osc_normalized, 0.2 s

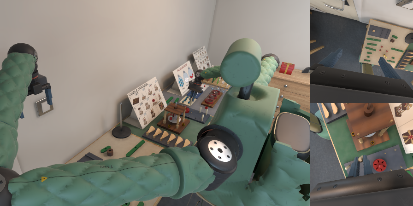R 496 -749 194, 5 37 -93, 99 -13 0, 12. L 742 363 574, 0 0 -100, 0 -100 0, 110. Base. Camera -8 764 1051, 42 -75 -50, -85 -52 6

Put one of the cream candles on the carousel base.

[0.138, 0.090, 0.145, 0.005, 0.002, 0.070, 1.00, 0.000, 0.000, 0.000, 0.000, 0.000, 0.000, -1.00, 0.000, 0.000, 0.000]
